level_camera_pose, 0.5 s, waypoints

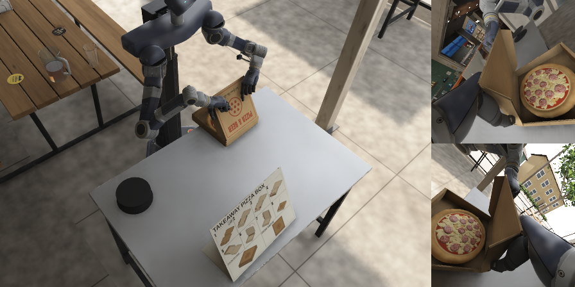R 79 1359 1267, 31 95 -4, 84 -25 48, 54, tips 14 -1 124, 15 92 126, 6 44 74, -10 40 65, -21 39 60. L 214 1367 1402, 4 95 -30, 47 25 85, 48, tips 15 -3 124, 17 -89 126, 6 -43 75, -10 -40 66, -21 -39 60. Base. Camera 2389, 3 79 62, 100 -4 0
R520840567531595496584475548054t500500500i500500500m500500500r500500500l500500500 L553842601504595470547525585048t500500500i500500500m500500500r500500500l500500500 B500500500

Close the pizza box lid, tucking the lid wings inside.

R520840567531595497583475550054t501500500r500500501l500500501 L553842600504595470550524583049t500499500i499497499r500499499
